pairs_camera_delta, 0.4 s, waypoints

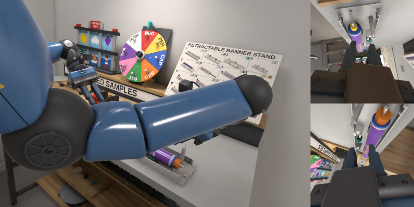R 58 85 495, -51 45 73, -40 63 -66, 27. L -218 -13 665, 52 85 -7, 70 -37 61, 26. Base. Camera 1258, 15 -94 -32

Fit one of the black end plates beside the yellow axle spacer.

R: position x=-54 y=-34 z=+88 rotation rx=+0.6 ry=-11.0 rz=-21.6 | L: position x=-15 y=-22 z=+63 rotation rx=+11.9 ry=+17.9 rz=+12.9 | base forward=+0 left=+0 turn_left=+0.0
